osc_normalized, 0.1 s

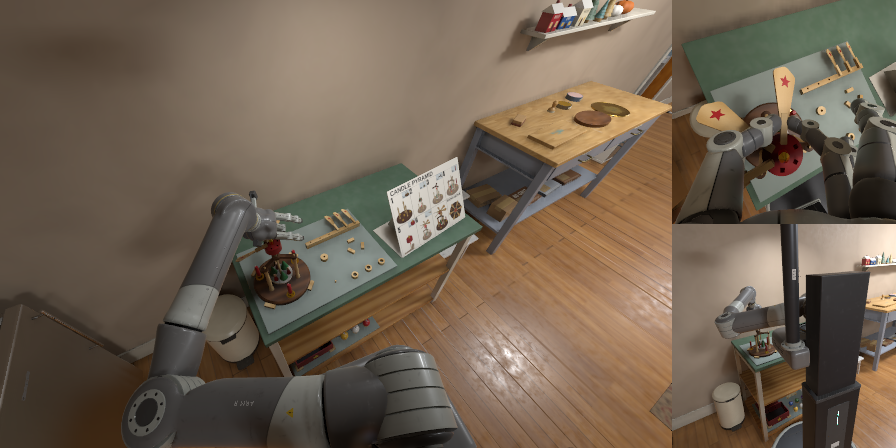R 662 120 251, 45 -27 -85, -30 -94 14, 4, tips 0 -15 175, 30 95 176, 0 12 178, -30 95 176. Base. Camera 15 129 952, 64 -24 -73, -35 -94 0

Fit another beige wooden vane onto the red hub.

[0.001, 0.015, 0.002, -0.001, 0.000, 0.102, 1.00, 0.000, 0.000, 0.000, 0.000, 0.000, 0.000, 0.000, 0.000, 0.000, 0.000, 0.000, 0.000, 0.000, 0.000, 0.000]
